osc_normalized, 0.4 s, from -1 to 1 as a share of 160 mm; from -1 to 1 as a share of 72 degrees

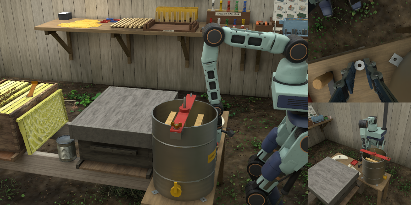R 346 74 23, -1 0 -100, 1 100 0, 22. Base. Camera 232 1605 1000, 24 -88 -40, -97 -25 -2

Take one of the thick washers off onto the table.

[-0.001, 0.001, -0.026, 0.000, 0.000, 0.000, 1.00, 0.000, 0.000, 0.000]
